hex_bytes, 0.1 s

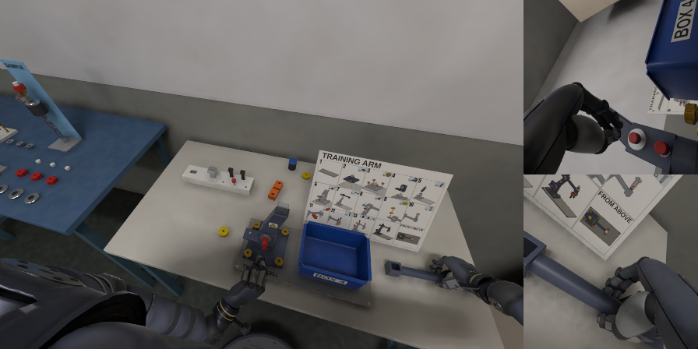R 569 755 224, 0 100 0, 22 0 98, 22, tips 15 28 124, 24 65 125, 6 65 125, -10 43 56, -22 42 51. L -7 669 245, 26 -7 96, -68 70 24, 0, tips 16 -43 124, 24 -52 125, 6 -51 125, -10 -41 60, -22 -40 54. Base. Head 19 48. Camera 789, 0 75 66, 100 0 0

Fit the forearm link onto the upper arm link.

85F7A97217F5801739ED4800800800800800800800800800800800800800800800800800800800800800FFF800800800800800800800800800800800800800800800800800800800800
